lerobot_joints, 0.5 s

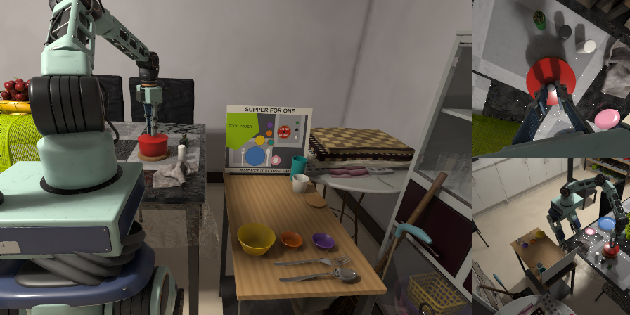R joints -19 56 -38 75 35 61 25, 632 -25 869, -1 0 -100, -74 -67 0, 20. Torso joints 339. Base. Camera -494 -247 1248, 91 -12 -41, -10 -99 6
{"j1.pos": -19.2, "j2.pos": 55.8, "j3.pos": -37.8, "j4.pos": 74.8, "j5.pos": 35.3, "j6.pos": 61.4, "j7.pos": 24.7, "grip.pos": 14, "t1.pos": 338.6, "forward.pos": 0.0, "left.pos": 0.0, "turn_left.pos": 0.0}

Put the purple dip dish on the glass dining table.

{"j1.pos": -19.1, "j2.pos": 56.0, "j3.pos": -37.6, "j4.pos": 74.9, "j5.pos": 35.4, "j6.pos": 61.1, "j7.pos": 24.7, "grip.pos": 28, "t1.pos": 338.7, "forward.pos": 0.1, "left.pos": 0.0, "turn_left.pos": 0.0}
